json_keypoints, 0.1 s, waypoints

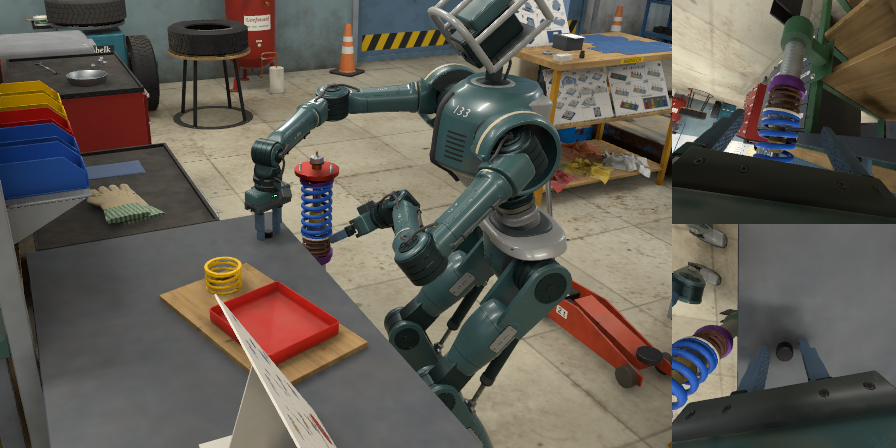R 554 -42 833, 1 -1 -100, 80 60 0, 42. L 346 -78 804, 51 -63 -59, 78 63 0, 105. Base. Camera 680 1502 1602, -17 -88 -43, -98 18 2
{"right": {"points": [553.1, -41.4, 952.7, 529.4, -61.1, 832.7, 578.5, -23.9, 832.7]}, "left": {"points": [285.0, -2.5, 874.7, 394.2, -38.6, 803.4, 297.0, -117.2, 803.8]}, "base": [0.0, 0.0, 0.000]}

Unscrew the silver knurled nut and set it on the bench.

{"right": {"points": [553.1, -41.4, 1002.8, 526.1, -56.0, 882.8, 581.5, -29.1, 882.9]}, "left": {"points": [284.6, -2.8, 874.7, 393.8, -38.7, 803.3, 296.7, -117.4, 803.8]}, "base": [0.2, 0.2, 0.000]}
